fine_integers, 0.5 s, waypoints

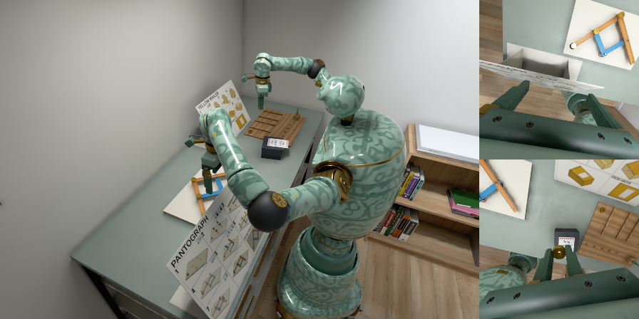R 502 -240 316, 0 0 -100, 48 -88 0, 24. L 418 344 344, 0 0 -100, 0 -100 0, 110. Base. Camera 88 891 937, 33 -71 -63, -90 -43 1
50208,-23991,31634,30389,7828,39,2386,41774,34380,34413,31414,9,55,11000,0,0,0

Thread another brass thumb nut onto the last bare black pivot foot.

50143,-24104,31658,30399,7828,56,0,41722,34289,34463,31424,8,65,11000,2754,4215,10
